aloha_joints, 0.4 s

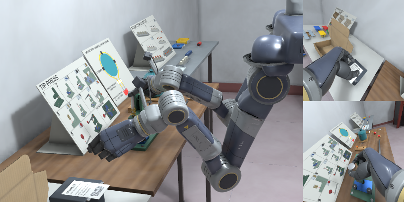R joints -27 41 -16 84 -54 -100 127, 598 -62 199, 85 3 -53, 5 -100 1, 12, tips 15 28 124, 15 64 125, 7 45 63, -10 43 56, -22 41 51. L joints 13 28 31 120 12 -88 41, 491 410 211, 71 -34 -61, -43 -90 0, 19, tips 15 -23 125, 15 -71 125, 6 -44 74, -10 -40 66, -22 -39 60. Torso joints 535. Base. Camera -61 1361 714, 36 -87 -33, -93 -36 -6
[0.224, 0.481, 0.547, 2.089, 0.213, -1.542, 0.710, 0.20, 0.015, -0.023, 0.125, 0.015, -0.071, 0.125, 0.006, -0.044, 0.074, -0.010, -0.040, 0.066, -0.022, -0.039, 0.060, -0.468, 0.712, -0.284, 1.473, -0.943, -1.742, 2.211, 0.13, 0.015, 0.028, 0.124, 0.015, 0.064, 0.125, 0.007, 0.045, 0.063, -0.010, 0.043, 0.056, -0.022, 0.041, 0.051, 0.535, 0.000, 0.000, 0.000]

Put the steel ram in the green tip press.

[0.225, 0.481, 0.548, 2.089, 0.213, -1.542, 0.710, 0.20, 0.015, -0.023, 0.125, 0.015, -0.070, 0.125, 0.006, -0.044, 0.074, -0.010, -0.041, 0.066, -0.021, -0.039, 0.060, -0.467, 0.690, -0.285, 1.468, -0.946, -1.727, 2.233, 0.00, 0.017, 0.044, 0.120, 0.017, 0.048, 0.120, 0.007, 0.045, 0.063, -0.010, 0.043, 0.056, -0.021, 0.041, 0.051, 0.535, 0.000, 0.000, 0.000]
